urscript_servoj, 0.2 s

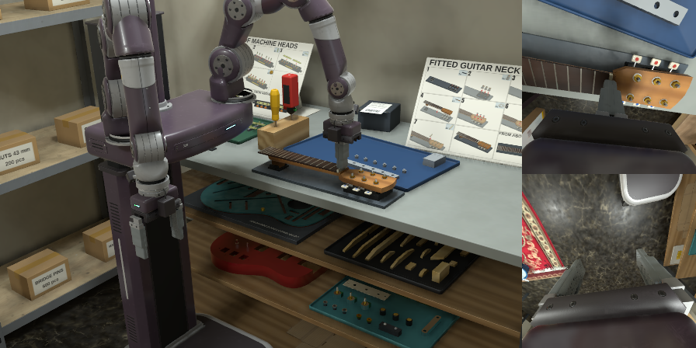R joints 32 18 34 117 0 11 -32, 301 -338 86, 0 0 -100, 0 100 0, 94. L joints 17 18 43 102 -2 17 -106, 367 284 76, 0 1 -100, 100 -2 0, 0. Torso joints 746. Base. Camera 1300 -1155 767, -60 70 -39, 77 63 -5
servoj([0.5564, 0.3208, 0.5944, 2.0364, 0.0025, 0.1910, -0.5590]) # right
rq_move(0) # right
servoj([0.2931, 0.3162, 0.7447, 1.7761, -0.0410, 0.2978, -1.8429]) # left
rq_move(255) # left
set_torso([0.746])
set_base([0.000, 0.000, 0.0000])

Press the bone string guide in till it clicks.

servoj([0.5537, 0.3221, 0.5936, 2.0347, -0.0007, 0.1927, -0.5532]) # right
servoj([0.2953, 0.3331, 0.7486, 1.7634, -0.0419, 0.2890, -1.8444]) # left
